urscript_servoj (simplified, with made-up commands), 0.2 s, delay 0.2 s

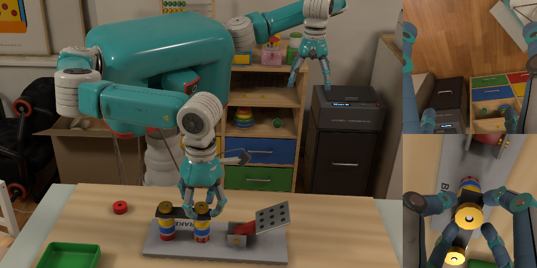R joints 101 41 -82 58 103 -92 102, 609 -205 108, -1 0 -100, 41 -91 -1, 40, tips 0 -27 123, 28 0 123, 0 27 123, -27 0 123. L joints 93 91 -60 126 -64 98 -31, 353 322 182, 0 0 -100, 0 -100 0, 126, tips 0 73 123, 73 0 123, 0 -73 123, -73 0 123. Torso joints 296. Camera 1215 -562 684, -75 44 -50, 52 86 -2
right: servoj([1.7602, 0.7243, -1.4236, 1.0059, 1.7898, -1.5970, 1.7887])
right: rq_move(173)
right: set_thumb([0.000, -0.027, 0.123])
right: set_index([0.028, 0.000, 0.123])
right: set_middle([0.000, 0.027, 0.123])
right: set_ring([-0.027, 0.000, 0.123])
left: servoj([1.6232, 1.5942, -1.0506, 2.1923, -1.1221, 1.7097, -0.5466])
left: rq_move(0)
left: set_thumb([0.000, 0.073, 0.123])
left: set_index([0.073, 0.000, 0.123])
left: set_middle([0.000, -0.073, 0.123])
left: set_ring([-0.073, 0.000, 0.123])
set_torso([0.296])

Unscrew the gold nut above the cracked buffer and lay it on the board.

right: servoj([1.7719, 0.7242, -1.4478, 1.0048, 1.8065, -1.5894, 2.6831])
right: rq_move(198)
right: set_thumb([0.000, -0.020, 0.123])
right: set_index([0.021, 0.000, 0.123])
right: set_middle([0.000, 0.020, 0.123])
right: set_ring([-0.021, 0.000, 0.123])
left: servoj([1.6242, 1.5954, -1.0501, 2.1927, -1.1215, 1.7095, -0.5463])
